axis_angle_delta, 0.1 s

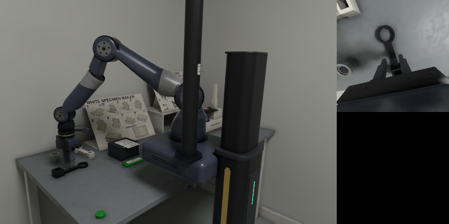R 487 307 805, 0 -1 -100, -100 -9 0, 35. Base. Camera -486 733 1265, 65 -73 -22, -74 -67 2

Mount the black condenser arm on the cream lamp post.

position: 0.1 0.0 -2.1; rotation: 0.62 -0.76 0.22 0.1
